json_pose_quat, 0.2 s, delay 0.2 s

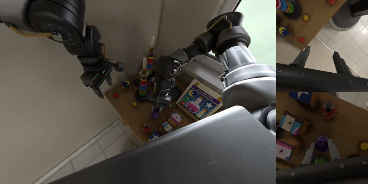R 325 -219 101, -21 14 -97, 56 83 0, 32. L 411 17 316, 0 0 -100, -76 65 0, 63. Base. Head -20 54. Camera 118 -25 659, 55 -20 -81, -34 -94 0
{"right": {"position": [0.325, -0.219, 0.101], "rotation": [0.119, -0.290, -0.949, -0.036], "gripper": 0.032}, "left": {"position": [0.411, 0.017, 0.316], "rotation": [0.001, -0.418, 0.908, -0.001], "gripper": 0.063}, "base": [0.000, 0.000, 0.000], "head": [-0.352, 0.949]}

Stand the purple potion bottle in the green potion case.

{"right": {"position": [0.326, -0.220, 0.104], "gripper": 0.001}, "left": {"position": [0.412, 0.017, 0.315], "rotation": [-0.002, -0.424, 0.906, -0.010]}, "head": [-0.350, 0.949]}
